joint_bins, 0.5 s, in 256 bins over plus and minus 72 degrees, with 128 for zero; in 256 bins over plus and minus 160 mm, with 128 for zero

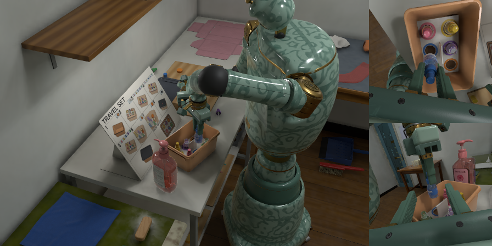R joints 6 27 -13 109 137 -83 125, 367 -83 944, 1 100 0, 100 -1 0, 55. L joints 121 8 -125 115 -95 62 -81, 365 29 935, -1 0 -100, 35 -94 -1, 22. Torso joints 322. Base. Camera 559 1159 1898, -10 -77 -63, -99 14 -2

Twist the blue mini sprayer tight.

132 114 117 129 107 137 132 129 138 132 135 129 139 136 186 0 127 128 128 128
